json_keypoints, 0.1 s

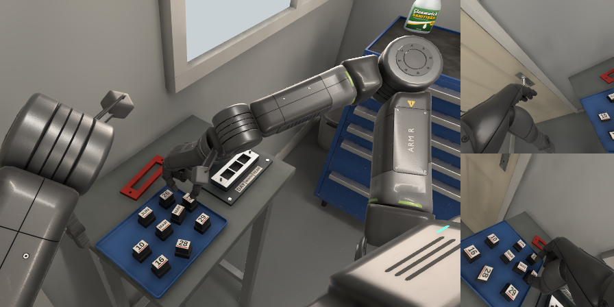R 453 -301 103, -1 0 -100, 100 -2 -1, 17, tips 15 25 125, 15 69 125, 6 43 74, -10 40 66, -21 39 60. L 518 -48 268, 0 0 -100, -100 0 0, 96, tips 15 12 123, 21 -106 124, 4 -106 125, -13 -107 122, -28 -104 102. Camera 211 113 662, 24 -69 -68, -92 -38 6
{"right": {"points": [453.9, -300.5, 222.9, 434.7, -300.5, 103.1, 471.2, -301.3, 102.8], "thumb": [14.7, 24.6, 124.5], "index": [15.2, 68.9, 125.5], "middle": [6.3, 43.4, 74.4], "ring": [-9.9, 40.2, 66.1], "little": [-21.3, 39.0, 59.7]}, "left": {"points": [518.4, -47.9, 387.8, 460.2, -47.7, 267.9, 576.2, -47.6, 267.7], "thumb": [15.0, 12.0, 123.1], "index": [21.1, -105.6, 124.2], "middle": [4.0, -106.2, 125.3], "ring": [-12.6, -106.9, 121.5], "little": [-28.2, -104.3, 102.2]}}

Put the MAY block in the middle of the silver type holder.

{"right": {"points": [462.9, -292.3, 192.8, 444.5, -292.1, 72.8, 481.0, -293.0, 72.8], "thumb": [14.5, 24.5, 124.8], "index": [14.8, 68.9, 125.6], "middle": [6.2, 43.4, 74.5], "ring": [-10.0, 40.6, 66.1], "little": [-21.0, 39.0, 60.1]}, "left": {"points": [518.1, -48.1, 387.8, 460.0, -48.0, 267.8, 576.0, -47.8, 267.7]}}
